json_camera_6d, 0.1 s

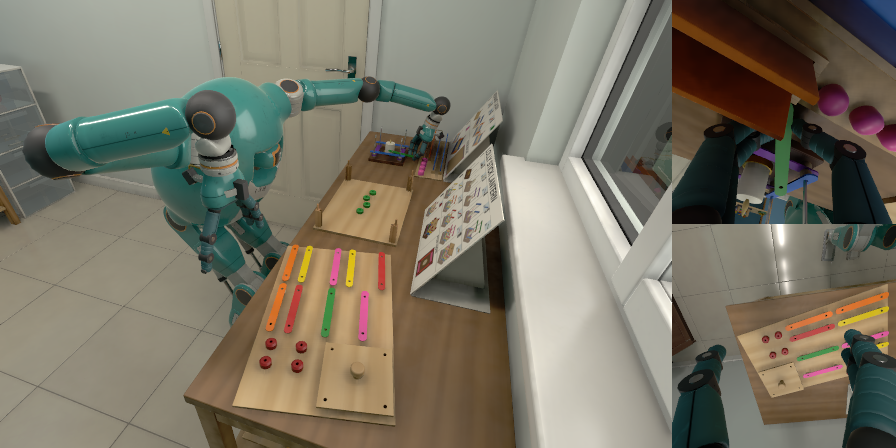R -193 30 675, -3 82 57, 39 -52 76, 126, tips 0 -75 146, 12 74 147, -12 74 147. L 338 -296 1573, -33 72 61, 12 67 -73, 14, tips 0 16 145, 12 -15 146, -12 -15 146. Base. Camera 666, 3 -82 -57
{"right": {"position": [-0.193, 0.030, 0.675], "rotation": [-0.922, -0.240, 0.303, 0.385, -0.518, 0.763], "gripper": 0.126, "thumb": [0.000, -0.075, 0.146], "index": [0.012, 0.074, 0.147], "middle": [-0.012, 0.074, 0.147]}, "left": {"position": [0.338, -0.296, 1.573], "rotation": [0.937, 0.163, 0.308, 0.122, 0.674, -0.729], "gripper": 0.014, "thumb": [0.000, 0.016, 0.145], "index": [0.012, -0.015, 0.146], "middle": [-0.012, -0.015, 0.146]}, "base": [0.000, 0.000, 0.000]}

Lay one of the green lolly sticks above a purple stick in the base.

{"right": {"position": [-0.192, 0.031, 0.676], "rotation": [-0.922, -0.240, 0.303, 0.385, -0.518, 0.763], "gripper": 0.126, "thumb": [0.000, -0.075, 0.146], "index": [0.012, 0.074, 0.147], "middle": [-0.012, 0.074, 0.147]}, "left": {"position": [0.338, -0.296, 1.573], "rotation": [0.937, 0.163, 0.308, 0.122, 0.674, -0.729], "gripper": 0.000, "thumb": [0.000, 0.008, 0.142], "index": [0.012, -0.008, 0.144], "middle": [-0.012, -0.008, 0.144]}, "base": [0.000, 0.000, 0.000]}
